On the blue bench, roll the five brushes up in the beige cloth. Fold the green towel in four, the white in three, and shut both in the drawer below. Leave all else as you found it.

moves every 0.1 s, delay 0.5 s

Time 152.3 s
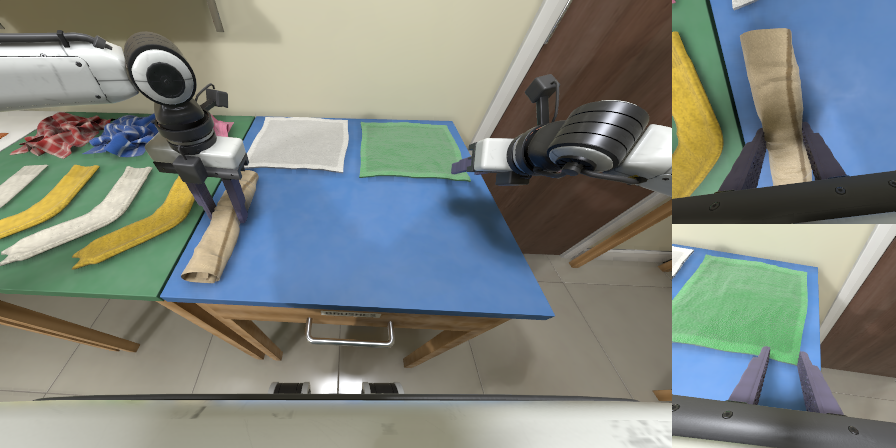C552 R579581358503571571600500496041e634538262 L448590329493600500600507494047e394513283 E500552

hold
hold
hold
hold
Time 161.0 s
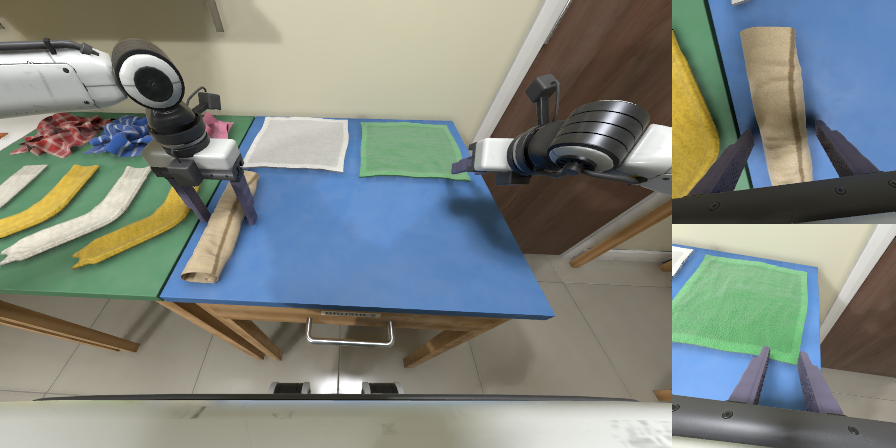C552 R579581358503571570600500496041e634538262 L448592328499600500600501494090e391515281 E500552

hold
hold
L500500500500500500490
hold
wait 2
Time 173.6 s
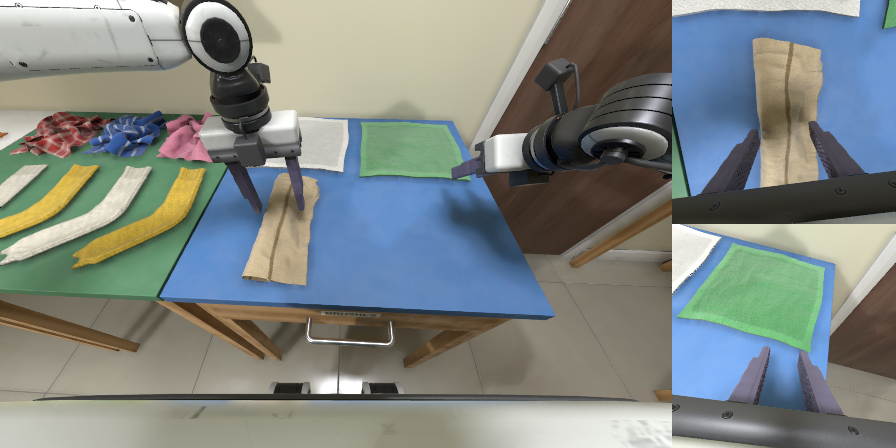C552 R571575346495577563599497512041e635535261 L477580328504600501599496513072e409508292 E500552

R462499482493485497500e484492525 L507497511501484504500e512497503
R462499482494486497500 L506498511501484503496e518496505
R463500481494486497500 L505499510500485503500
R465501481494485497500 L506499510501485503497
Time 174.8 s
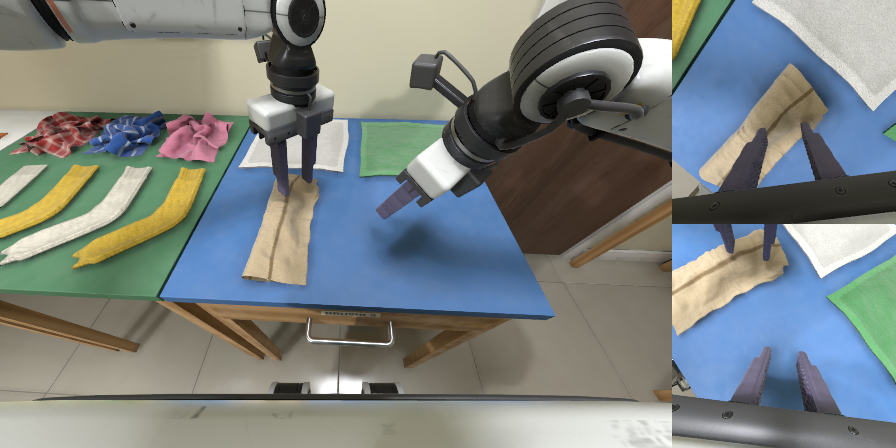C552 R525574320473591531568496573038e615530286 L484578340487599501565508576049e431503298 E500552

R469507482498484501500 L504504508504485504500
R469508483499484501500e479502512 L504506507504485504496
R471509484499483501500e480503510 L504507508504484503500
R473510485499484501500e480507509 L504508507503484503500
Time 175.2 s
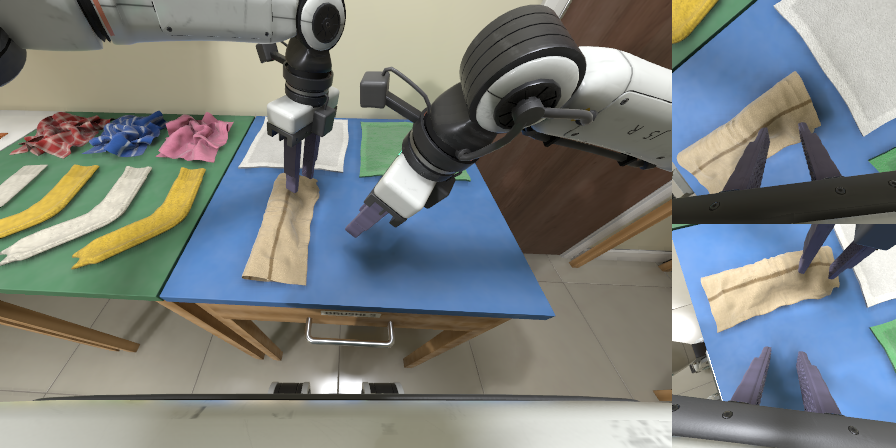C552 R510576312466591521547497588038e607532293 L486579344481598502545507589043e438503299 E500552

R475513487499486502500 L504510506503486504500
R477515490499489502500 L504513505503489505500
R485517494500493502500 L502515503503493503500
R493516497500497501500 L500515501502497501500
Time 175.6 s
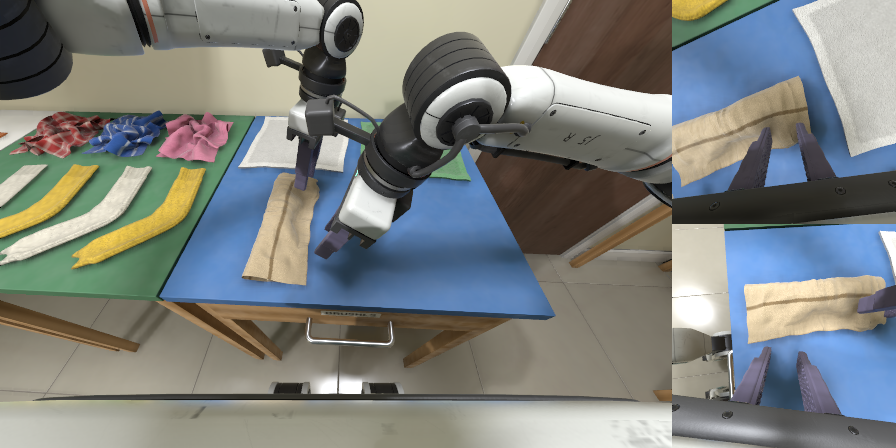C552 R497580304461592510524500597038e597533298 L487582348475597502522504597036e446505300 E500552

R498510499 L500509500
R500504500
hold
hold
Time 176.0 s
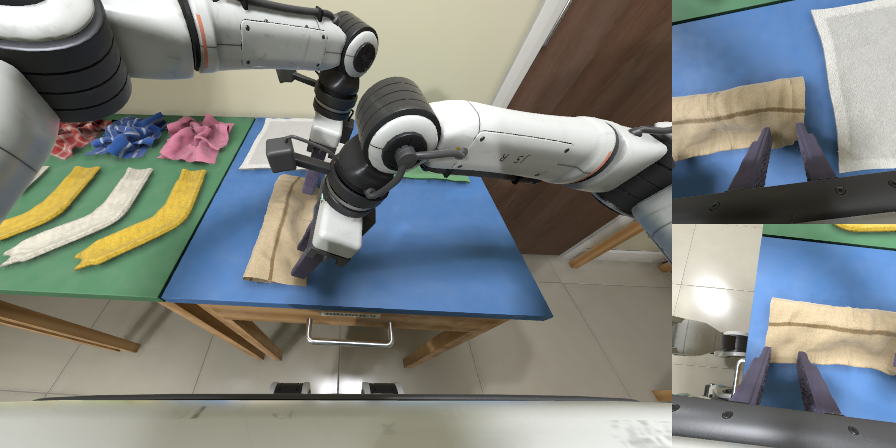C552 R488587300458591502508501600038e590539301 L489588350469595501505501600036e453510301 E500552

hold
R500503501 L501502499
R499505501 L501503498
R498505501 L501502499
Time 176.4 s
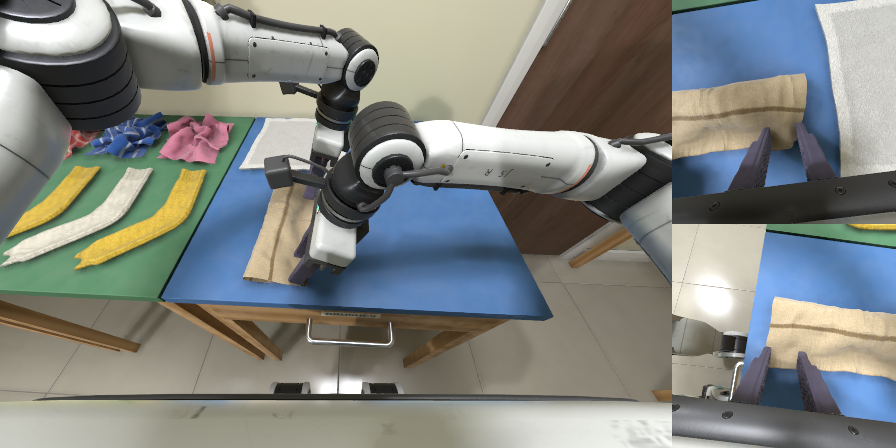C552 R487590299458591502507501600038e590541301 L489591350469595502504500600036e453511302 E500552

L500501500
R499501500500500500497 L500501500
R500502500 L500502500
R500503500
L499501500
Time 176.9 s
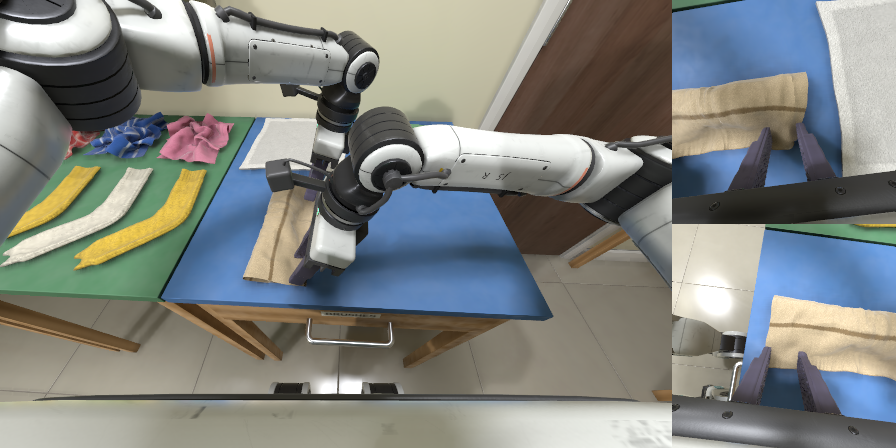C552 R487591300458591502507502600038e590542301 L489591349469595502504500600036e453511302 E500552

L499501500
R500503500500500500494 L499501500500500500492
R500503501 L500502499
R500503501499500500495 L500502498500500500490
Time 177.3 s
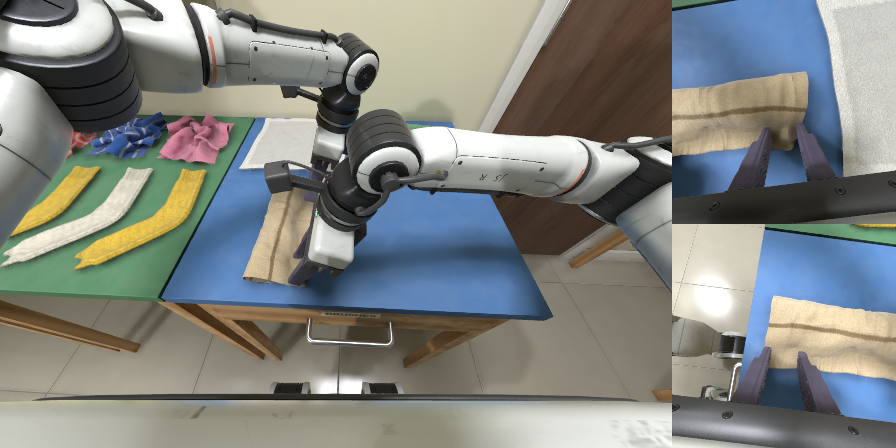C552 R487592300458591502507501600036e589542301 L489592349469595502504500600036e453512302 E500552

R500503502 L499502498
R500503502499500499495 L499503497
R500503503 L499503497499500500491
R500504503500500500495 L499503497499500500490
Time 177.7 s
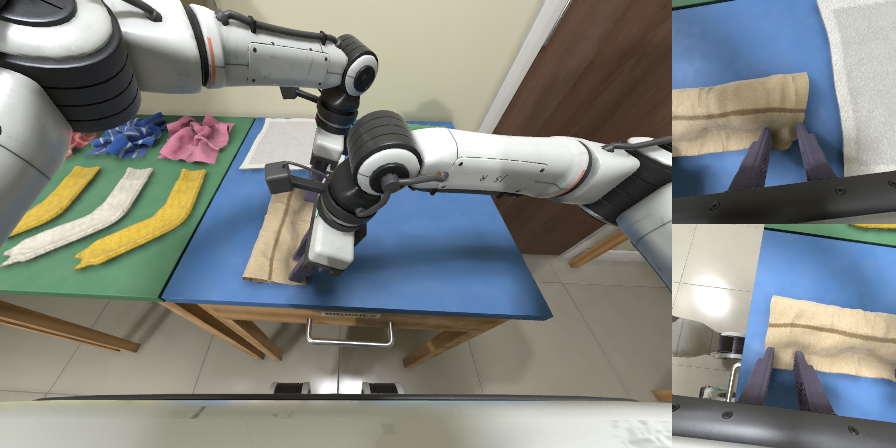C552 R487592300457590503507500600029e590542301 L489592349469595502504500600036e453512302 E500552

R501503504 L499503497500500500497
R501504503500500500495 L500503497500500500492
R501504503 L500503497
R501504503499500499497 L499503497499500500497
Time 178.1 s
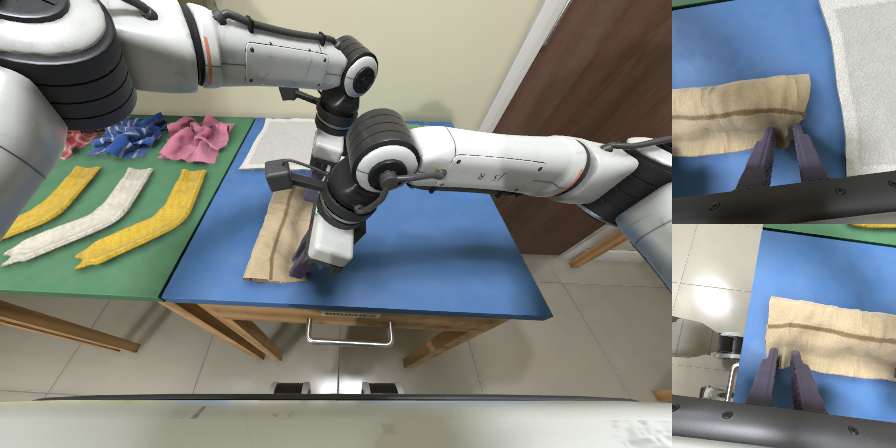C552 R487592301458591502507501600019e589542301 L489592348469595502505500600018e452511302 E500552

R501503504 L499503496
R501504504
R501504504 L500503497
R501503503 L500504497
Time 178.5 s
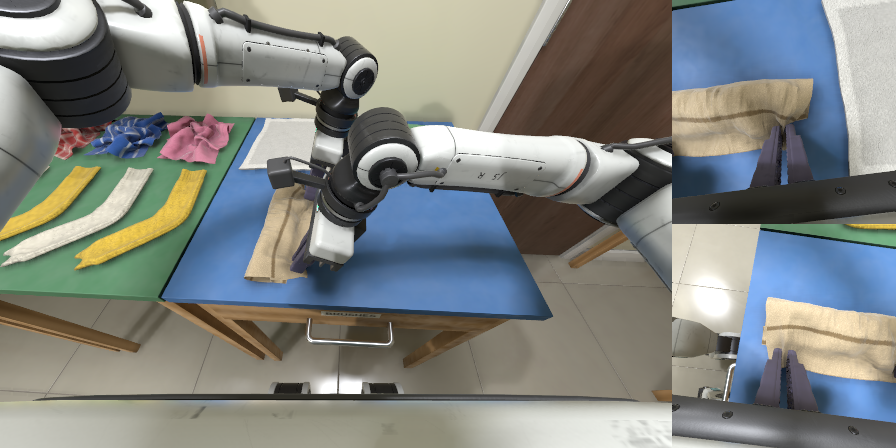C552 R487592302457590502507501600008e590542301 L489592347469595502505499600008e451511302 E500552

hold
L500503498
R500504501
hold
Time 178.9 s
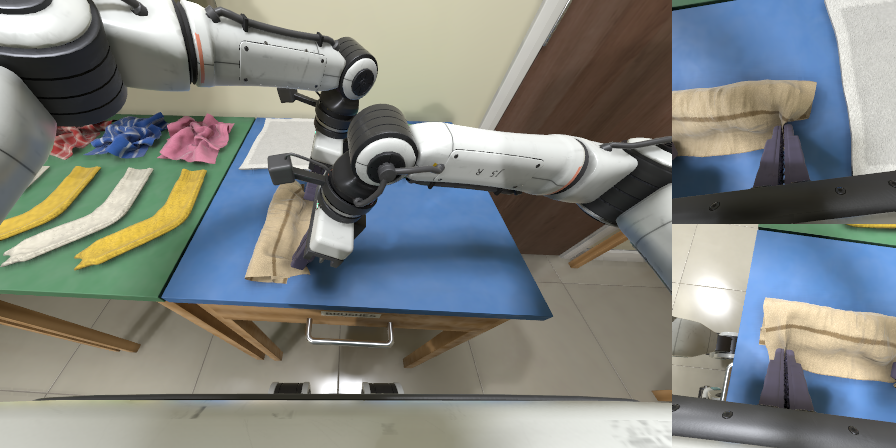C552 R487592303457590502507501600002e590542301 L489592346469595502505499600003e450510302 E500552

hold
R500500501500500499500 L499499499
R500495501500500498500 L498493499499500498500
R498488500500500498500 L497486500499500497500
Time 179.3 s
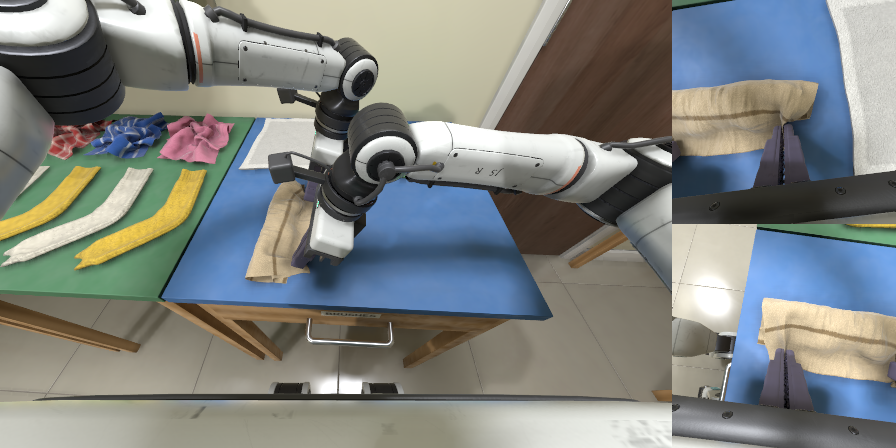C552 R487592304457590502507501600002e590542301 L489592346469595502504499600003e450510302 E500552

R496483500500500497500 L495481501500500496500
R496483500500500496500 L494480501500500494500
R495484500500500496500 L493481500499500492500
R493484501500500496500 L491482500499500492500
R491485500500500495500 L490483501499500491500
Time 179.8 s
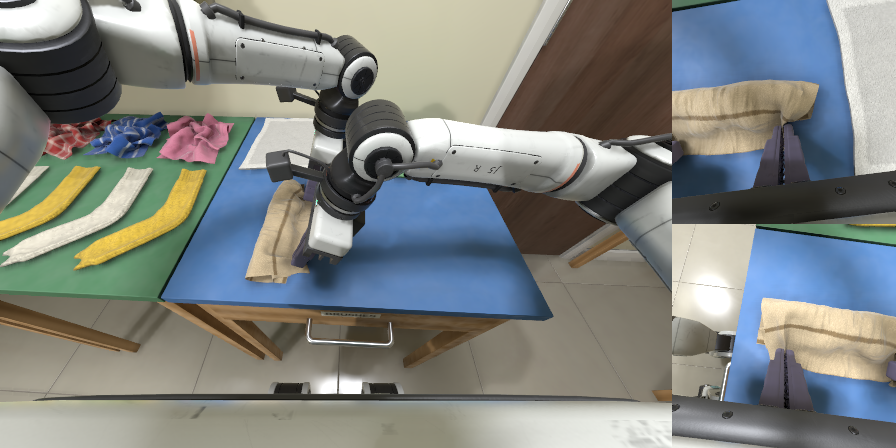C552 R487590304459591502507501600002e588540301 L488590345471596501505500600003e448508301 E500552

R490486500500500495500 L488484501499500490500
R488487501500500495500 L487486501499500490500
R487489501500500495500 L487490500499500490500e471497492
R486491501500500495500 L486493500499499490500
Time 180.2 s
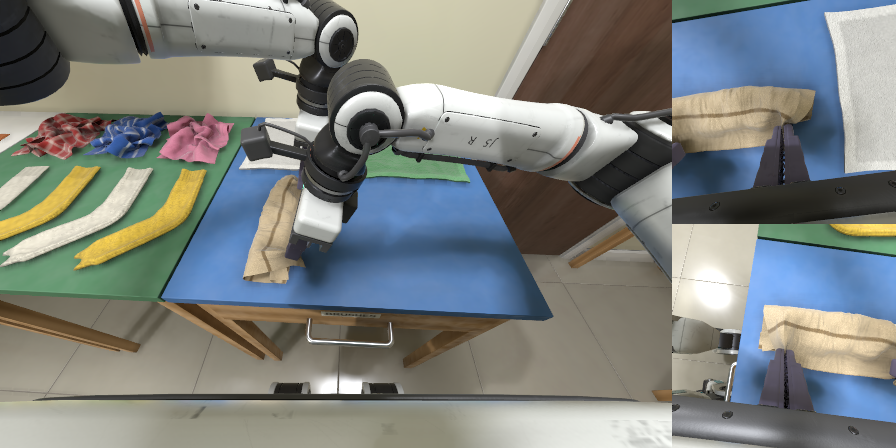C552 R485583304464593502507501600002e582534303 L485582345480598501505500600003e438504300 E500552

R485493500500500496500 L484494501499499489500
R484495501500500497500 L484494501499500489500
R483496501500500498500 L484495501500500489500
R483496501500500498500 L484496501500500489500
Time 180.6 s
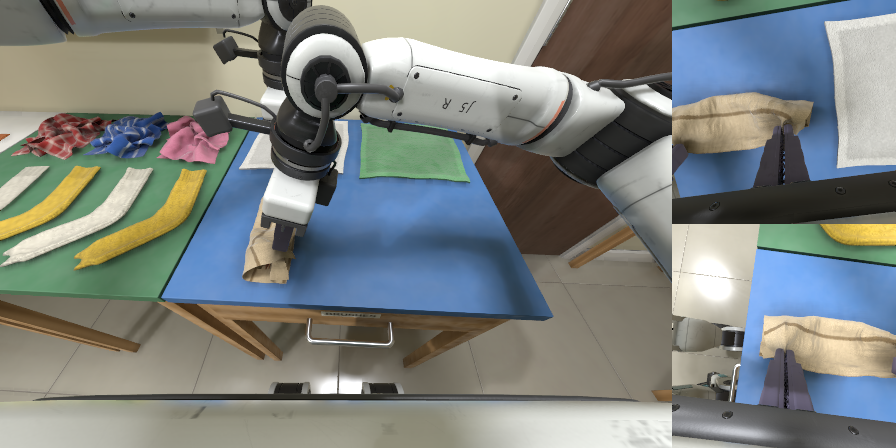C552 R480577304471596501507501600002e571527305 L480575346495600500505500600003e425503297 E500552

R482497501 L484498501499500489500
R482498501 L484500501499500489500
R482501501501500502500 L484502501499500489500
R481504501501500506500 L484503500499500489500
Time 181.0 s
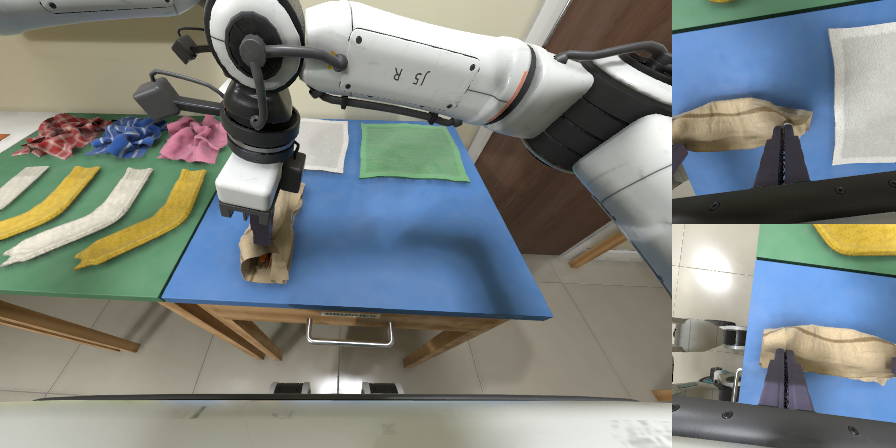C552 R473574304477597501507501600002e561524305 L474572346511599499504501600003e412505293 E500552

R481507501500500507500 L483505501500500489500
R482508501500500507500 L484506501500500489500
R482510500501500507500 L484507501499500489500
R484510500501500507500 L484508501499500489500
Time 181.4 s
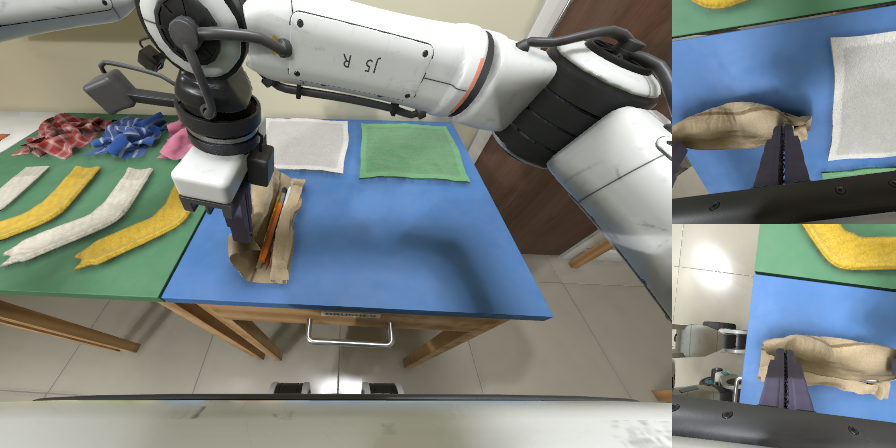C552 R465573305478598501507501600002e553522304 L466572346528596498504501600003e400511288 E500552

R484511501500500506500 L485509500499500489500e486514489
R485511501500500506500 L486510500500500489500e487513489
R485512501500500505500 L487511501500500489500e489515490
R486512501500500505500 L487512501499500489500e492516493
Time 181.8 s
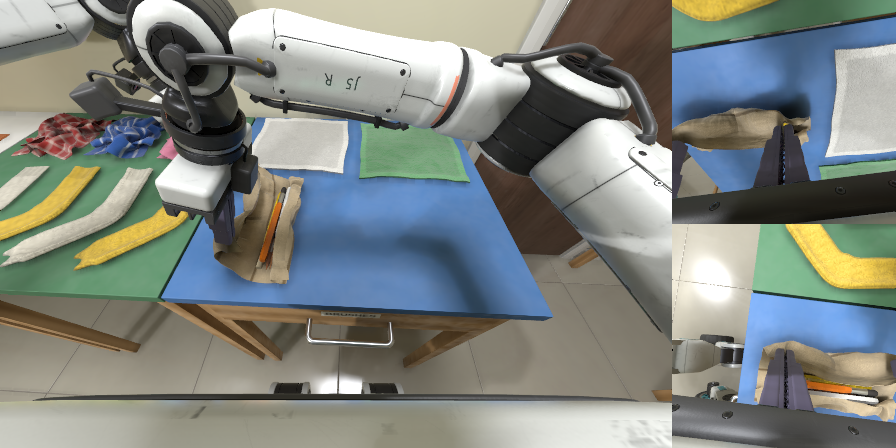C552 R457576305469595501507501600002e552527304 L459574347544590498505500600003e392518283 E500552

R486513501500500505500 L487514501499499489500e493516494
R488513500501500504500 L489514501499500490500
R489513500501500503500 L490514500500500491500
R490512500500500503500 L492513500500500492500
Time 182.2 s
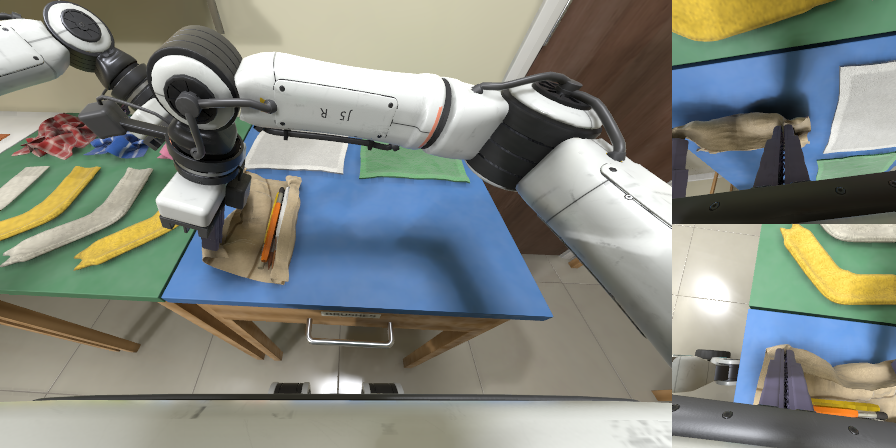C552 R450581305461592502507501600002e551532304 L453578347558581497505500600003e386524278 E500552

R493509501500500503500 L493510500500500494500
R496507500500500502500 L495507500500500496500
R498503500
R499501500
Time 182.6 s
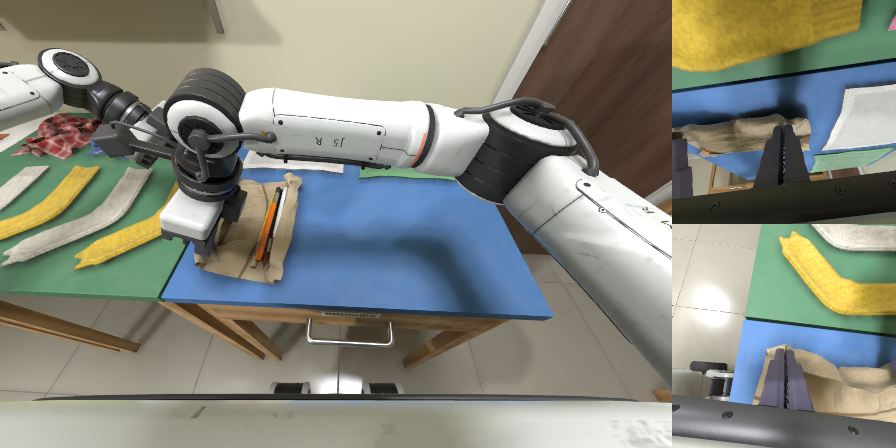C552 R445586306455589502507501600002e549536304 L448584347570571496505501600003e384531276 E500552

hold
hold
hold
hold
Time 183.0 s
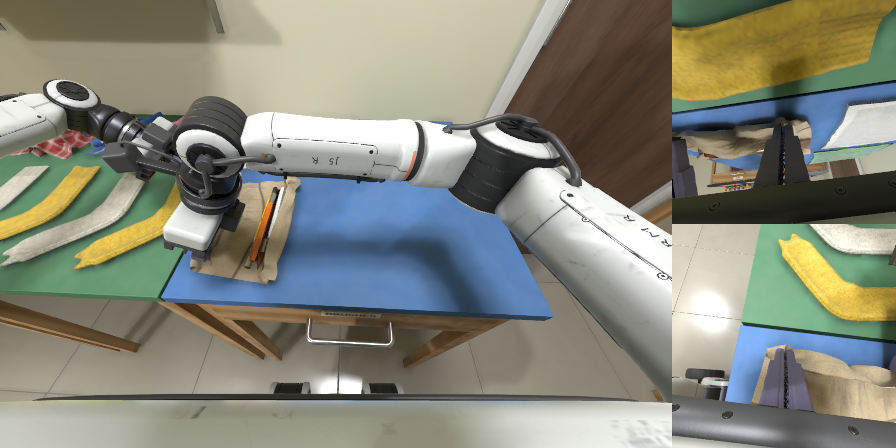C552 R442590306452588502507501600002e549539303 L445588347576565497505500600003e383534276 E500552

hold
R498500500500500501500 L498501501
R496500500500500502500 L495501501
R493500501500500503500 L492501500
R492500501500500504500 L491501500
R492500500500500504500 L491501501
R493499500500500504500 L492501500
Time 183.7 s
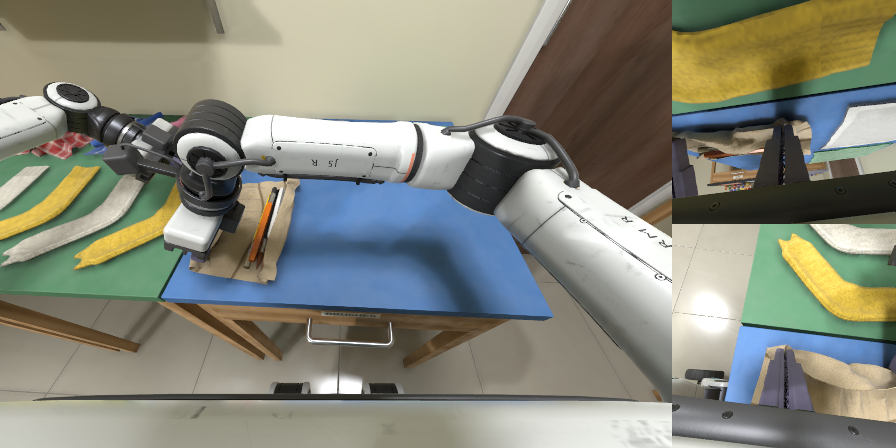C552 R442590306452588502507501600002e549539303 L445588347576565496505500600003e383534276 E500552

R495499500500500503500 L494501500
R496500500500500502500 L495501501
hold
hold
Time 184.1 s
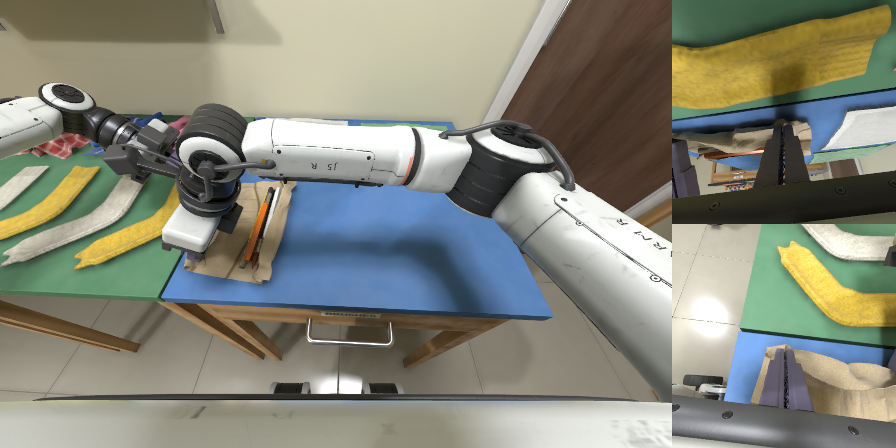C552 R439590306448585502507501600002e549540303 L442588348576565497505500600003e383535276 E500552

hold
R499500499500500501507 L499500501500500500506
R499500497500500501516 L499500503500500499515
R499500497500500501500 L499500503
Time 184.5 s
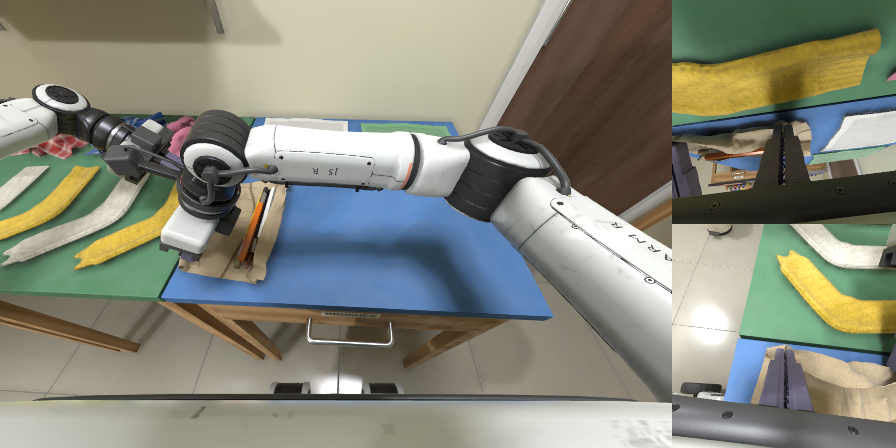C552 R437590306445583502507502600002e549542303 L439588348576565496505500600003e383535276 E500552

R498500497501500501525 L499500503499500500516
R498500497 L499500503
R498500497500500501517 L499500504500500500509
R498500497 L499500504
R498500497500500502500 L499500503
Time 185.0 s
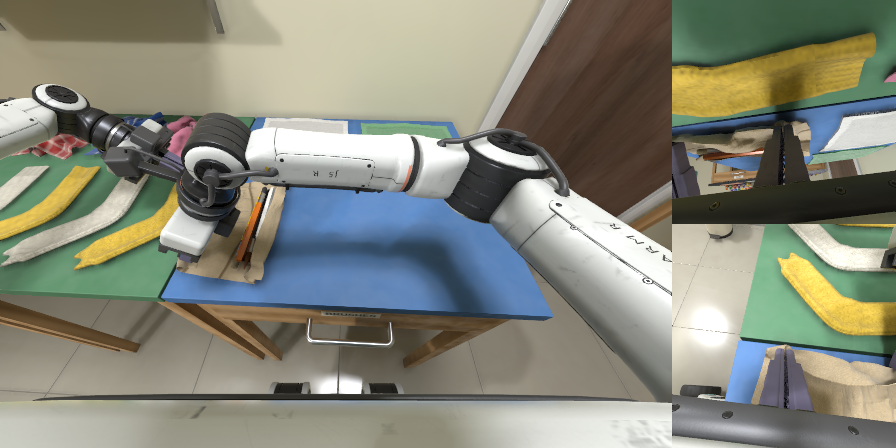C552 R436590305444583502506502600002e549542303 L439588348577564496505500600018e384535277 E500552

hold
hold
R500500500
hold
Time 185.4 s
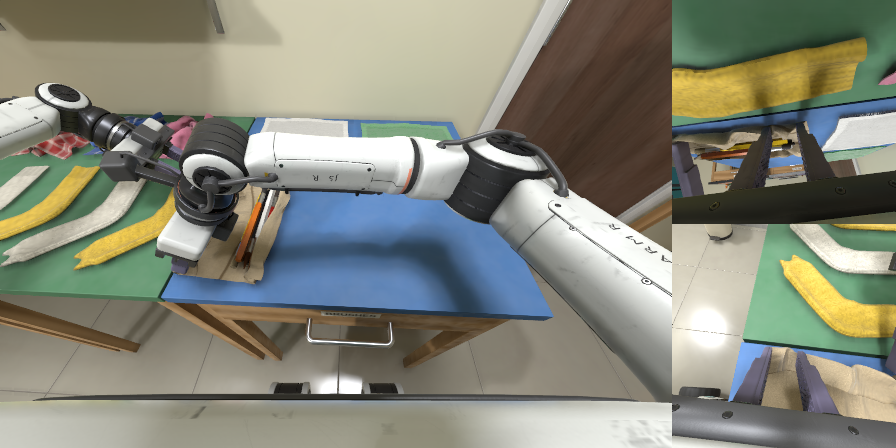C552 R435590304443582503507501600036e549542303 L438588350577564496505501600036e385535278 E500552

R500499500 L500499500500500501500
R501495499500500499500 L500492501500500503500
R502489499 L501484501501500505500
R504483499499500499500 L504481501501500510500
R508481499499500498500 L507484501501501514500e503477502
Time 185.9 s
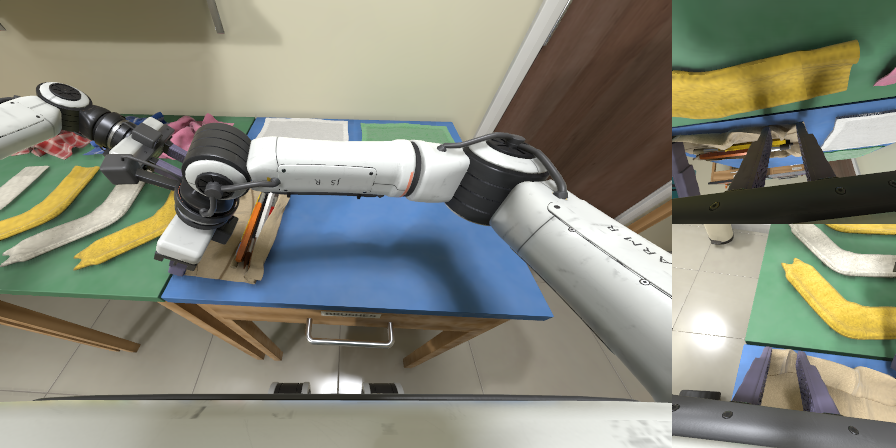C552 R435590303441581503507501600036e549543303 L438588350577564496505501600036e386535279 E500552

R514483499500500496500 L515487501501501516500
R519487499500500495500 L522491500501501517500
R522491499499500495500 L528494500501501517500
R523493499499500496500 L531496501502501517500
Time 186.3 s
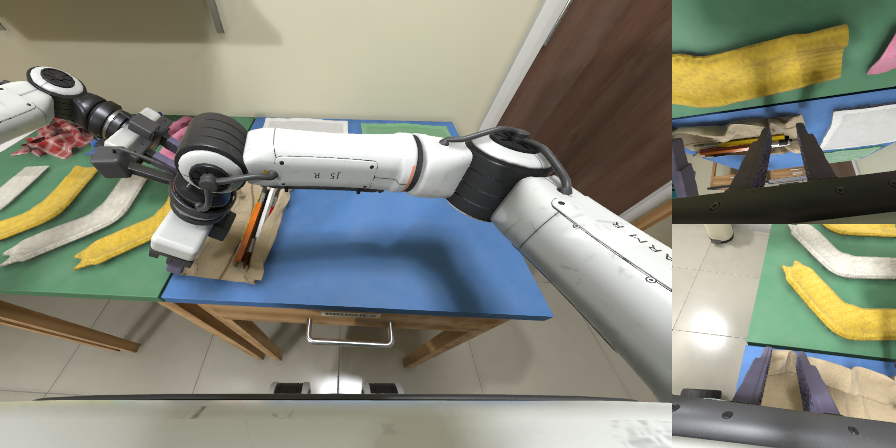C552 R436585303442582502507502600036e549540303 L439583351571571497504500600036e385531278 E500552

R524495499500500496500 L531498501502501517500
R525497499500500495500 L530499500501501516500
R524498498499501495500 L527500500501501516500e531480518
R524500498499501495500 L524501501501502517500e534480516
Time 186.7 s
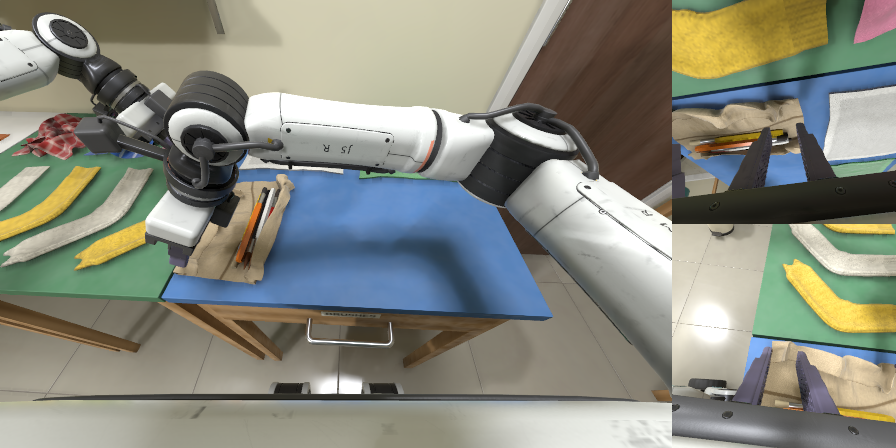C552 R444579303448585502507502600036e553535304 L448579351551586497506500600036e390522282 E500552

R525501499500500495500 L524502500501502517500e538483517
R525503499499500495500 L524503500501501516500e540486516
R525504498499501495500 L523505500501501516500
R524505498499501495500 L522505500501501516500
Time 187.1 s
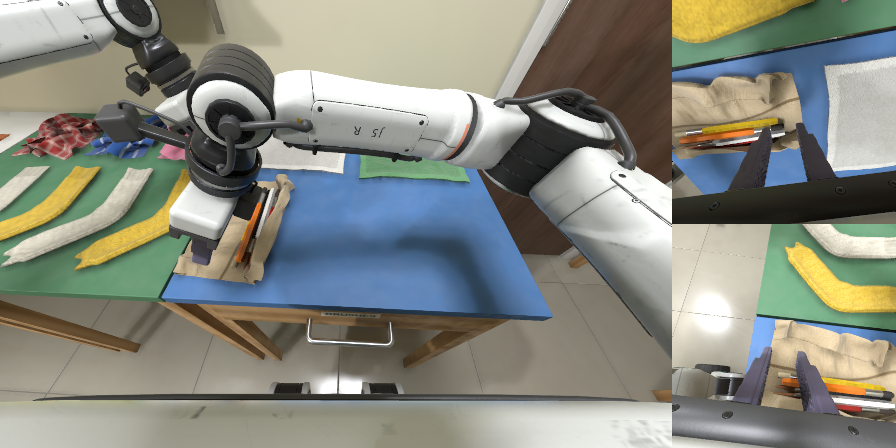C552 R454578302453588502508502600036e559532305 L460578351528596498508500600036e401514289 E500552

R522506499500500495500 L520505500501501515500
R519507499500500496500 L518505500501501514500
R515506499499500496500 L514506500501501511500
R511504499 L511504500501501507500
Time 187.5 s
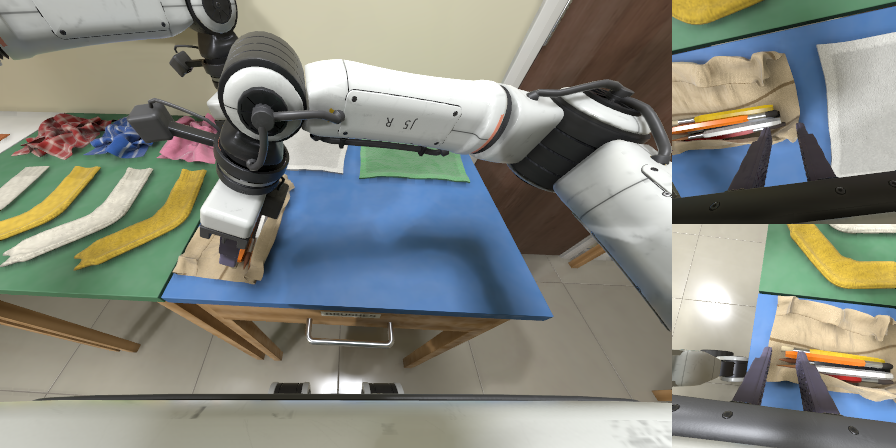C552 R465579301459591502509502600036e566531305 L471580351503600499510501600036e419507296 E500552

R505502500 L505502500500500503500
L501501500500500501500
hold
L500500500
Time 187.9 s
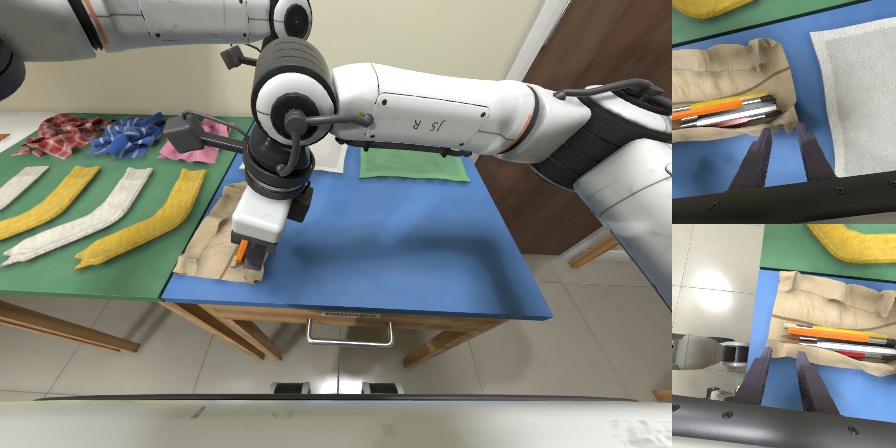C552 R473581301465594501509502600036e570531305 L479582351482598500511502599036e436506300 E500552

R500500500
R503501502500500499500 L503500499
R505503503501499498500 L506501498500499500500
R508505505501498496500 L510502496500499501500
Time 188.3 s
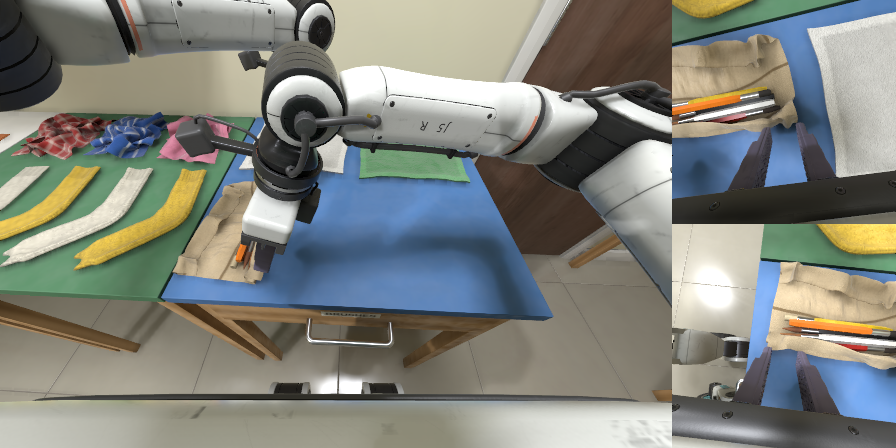C552 R475582301466594501509502600036e572531305 L480582351479598501511502599036e439507301 E500552

R509506507500498495500 L511503495501498502500
R507507508500499496500 L509506494501498502500
R505509508501499498500 L507509493
R503511507 L504511494500499501500
R502511506 L502512496
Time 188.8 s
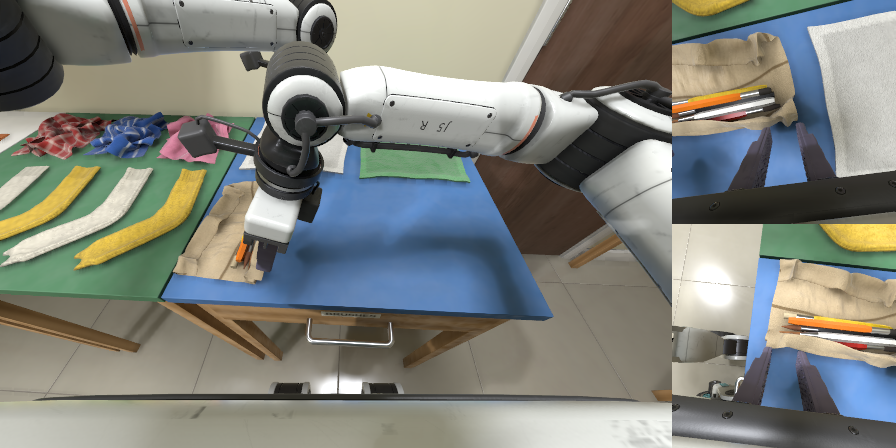C552 R476583302468595501508501600036e572531305 L482583351479598501510502599036e441507301 E500552

R499510504 L500512498e500503501
R497509502 L499511499e499501500
R497507500 L498508500
R498505500 L498506500
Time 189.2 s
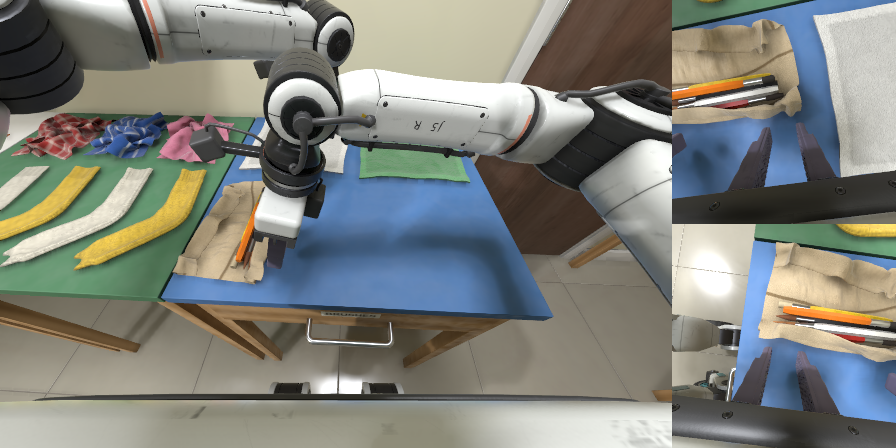C552 R479586305473596501506500600036e572532305 L485585348476597501508501600036e444508301 E500552

R498503500
hold
hold
hold
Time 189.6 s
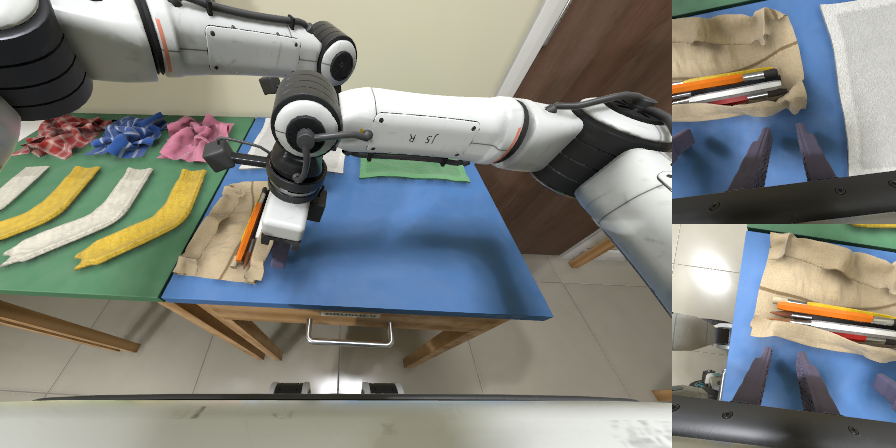C552 R479590306473596501506500600036e572534305 L485591347476597501508501600036e444509302 E500552

R499500500 L497500501
R496499500 L494500501
R493499500 L491499500
R493498500 L490499500
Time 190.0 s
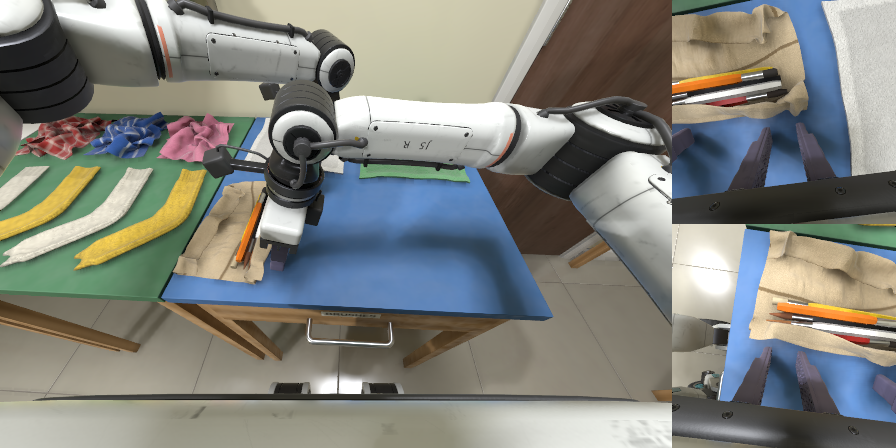C552 R478592306473596501506500600036e571535305 L485592347476597501508501600036e443510302 E500552

R493497500 L489499500
R493496500 L489498501
R494495501 L490496501
R495493500 L491494500
R495493500 L492492500
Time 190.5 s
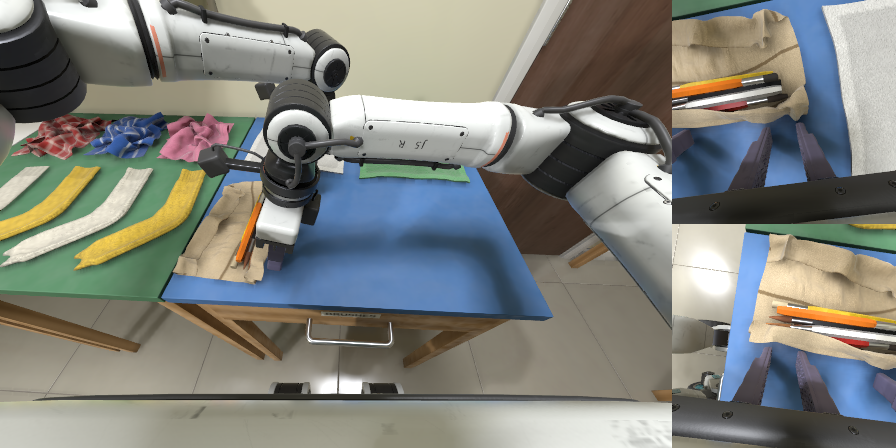C552 R476591306473596501506501600036e569534305 L482591347476597501508501600036e440509302 E500552

R495494501 L492492500
R494494501 L492493500500500499500
R493495500 L492493501500500498500
R493496500 L492494501
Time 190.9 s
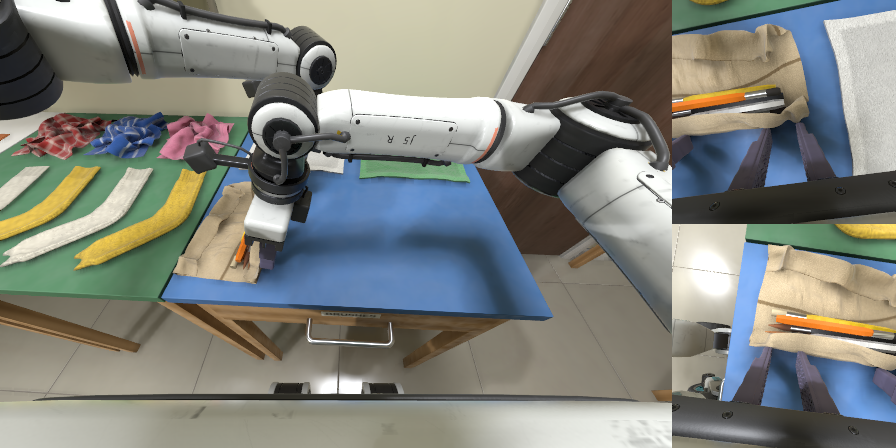C552 R473589306472596501506501600036e566533305 L477590348476597501508501600036e436508301 E500552

R495496500 L493495500500500499500
R496497500 L495497500500500499500
R497498500 L496498500499500499500
R498499501 L497499500499500499500
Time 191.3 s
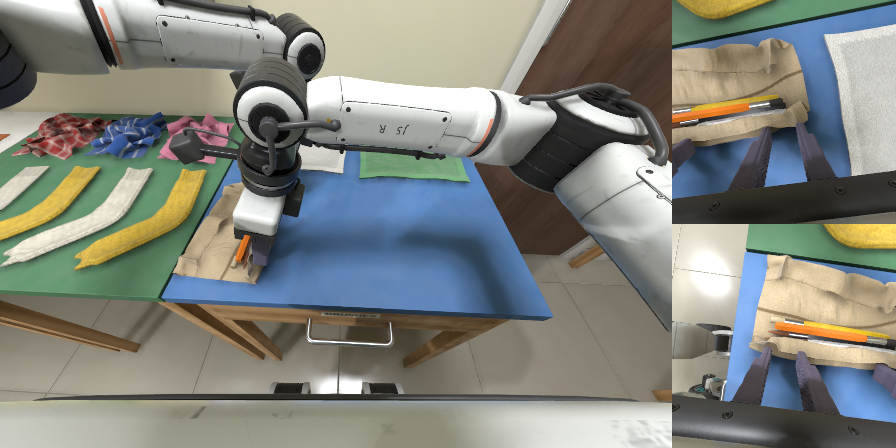C552 R471586307473596501506500600036e563531305 L474587348477597501508501600036e432507300 E500552

L499500500
R500500500
hold
R500500500
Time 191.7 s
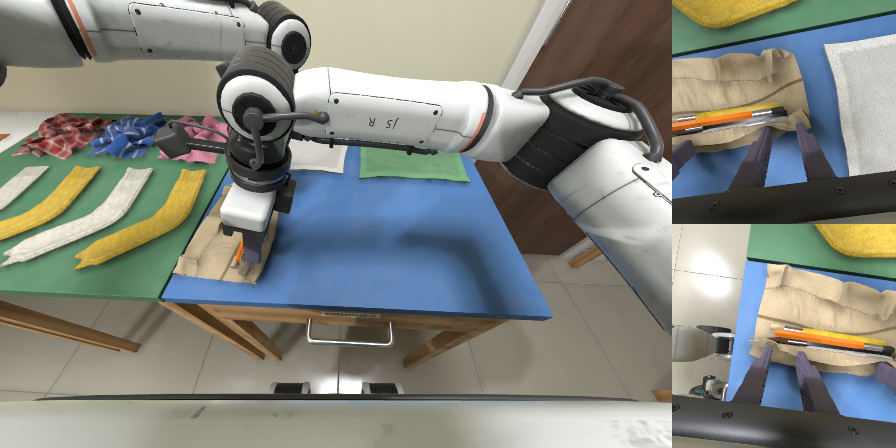C552 R469585307473596501506500600036e561531305 L471585348479598501508501600036e429506299 E500552

R498500500 L497501500
R495500500 L495501500500500499500
R492500500 L492501500e492497497
R490501500 L490500501500500498500e490497496
R490501500 L489500501500500498500
